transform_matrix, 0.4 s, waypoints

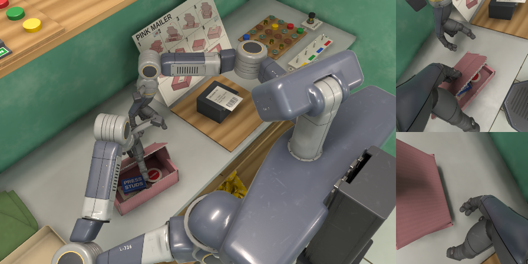R 539 -4 130, -49 -11 -87, 73 50 -47, 78, tips 15 0 125, 24 93 126, 6 93 125, -10 40 66, -21 39 59. L 415 137 205, -35 0 -94, -81 50 30, 96, tips 15 12 123, 21 -105 125, 4 -106 125, -12 -106 122, -28 -104 102. Base. Camera -130 490 1117, 43 -46 -78, -74 -68 -1
right matrix: -0.485 0.727 -0.486 0.539 0.859 0.500 -0.111 -0.004 0.162 -0.471 -0.867 0.130; gripper: 0.078; thumb: 0.015 0.000 0.125; index: 0.024 0.093 0.126; middle: 0.006 0.093 0.125; ring: -0.010 0.040 0.066; little: -0.021 0.039 0.059
left matrix: -0.472 -0.810 -0.348 0.415 -0.865 0.502 0.002 0.137 0.173 0.302 -0.938 0.205; gripper: 0.096; thumb: 0.015 0.012 0.123; index: 0.021 -0.105 0.125; middle: 0.004 -0.106 0.125; ring: -0.012 -0.106 0.122; little: -0.028 -0.104 0.102
base: 0.000 0.000 0.000

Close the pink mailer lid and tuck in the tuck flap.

right matrix: -0.558 0.635 -0.534 0.548 0.812 0.550 -0.195 0.063 0.170 -0.542 -0.823 0.108; thumb: 0.015 0.000 0.124; ring: -0.010 0.041 0.067; little: -0.021 0.038 0.059
left matrix: -0.472 -0.810 -0.349 0.415 -0.864 0.503 0.002 0.138 0.174 0.303 -0.937 0.205; index: 0.021 -0.106 0.124; middle: 0.004 -0.107 0.125; ring: -0.012 -0.107 0.122; little: -0.029 -0.105 0.103
